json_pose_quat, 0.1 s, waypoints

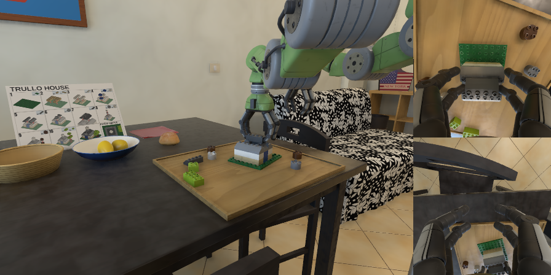R 476 -338 152, 0 0 -100, -100 2 0, 45, tips 18 -31 147, 18 30 147, -18 30 147, -18 -30 146. L 432 -60 93, 2 -4 -100, -96 -26 -1, 79, tips 19 47 147, 18 -48 147, -18 -38 146, -18 38 145. Base. Camera -137 540 303, 80 -54 -26, -56 -83 -1
{"right": {"position": [0.476, -0.338, 0.152], "rotation": [0.002, 0.700, -0.714, 0.001], "gripper": 0.045, "thumb": [0.018, -0.031, 0.147], "index": [0.018, 0.030, 0.147], "middle": [-0.018, 0.030, 0.147], "ring": [-0.018, -0.030, 0.146]}, "left": {"position": [0.432, -0.060, 0.093], "rotation": [0.010, 0.794, -0.607, 0.021], "gripper": 0.079, "thumb": [0.019, 0.047, 0.147], "index": [0.018, -0.048, 0.147], "middle": [-0.018, -0.038, 0.146], "ring": [-0.018, 0.038, 0.145]}, "base": [0.000, 0.000, 0.000]}

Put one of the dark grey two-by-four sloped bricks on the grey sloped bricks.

{"right": {"rotation": [0.007, 0.702, -0.712, -0.002], "thumb": [0.018, -0.030, 0.147]}, "left": {"position": [0.432, -0.060, 0.090], "middle": [-0.018, -0.029, 0.145], "ring": [-0.018, 0.028, 0.144]}, "base": [0.000, 0.000, 0.001]}
